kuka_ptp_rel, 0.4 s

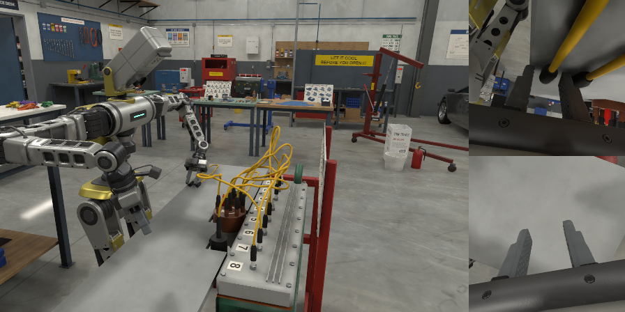R joints 95 95 -96 104 -82 71 154, 391 -452 177, 28 19 -94, 56 -83 0, 40. L joints 74 92 -127 116 140 -38 63, 217 265 17, 1 -76 -65, 100 2 0, 32. Torso joints 469. Base. Camera 830 -1159 610, -26 92 -28, 96 27 2

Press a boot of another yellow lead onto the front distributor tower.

R: PTP_REL {A1 -0.01, A2 0.05, A3 -0.01, A4 0.03, A5 0.01, A6 -0.03, A7 -0.03}
L: PTP_REL {A1 0.32, A2 1.48, A3 0.99, A4 1.23, A5 -1.60, A6 -0.81, A7 1.98}
L: GRIP(0.0)
